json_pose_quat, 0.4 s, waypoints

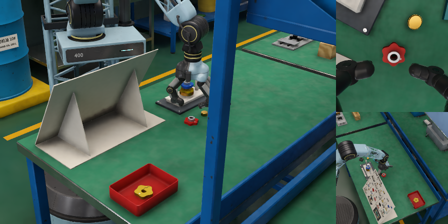R 619 260 916, 0 1 -100, 58 81 1, 51, tips 0 -38 160, 30 124 157, 0 36 162, -30 117 164. Base. Camera 1905 -309 1640, -83 31 -47, 34 94 2
{"arm": {"position": [0.619, 0.260, 0.916], "rotation": [0.004, -0.306, -0.952, -0.007], "gripper": 0.051, "thumb": [0.000, -0.038, 0.160], "index": [0.030, 0.124, 0.157], "middle": [0.000, 0.036, 0.162], "ring": [-0.030, 0.117, 0.164]}, "base": [0.000, 0.000, 0.000]}

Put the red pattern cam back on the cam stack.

{"arm": {"position": [0.628, 0.258, 0.897], "rotation": [-0.001, -0.289, -0.957, -0.009], "gripper": 0.052, "thumb": [0.000, -0.039, 0.160], "middle": [0.000, 0.036, 0.163], "ring": [-0.030, 0.124, 0.158]}}
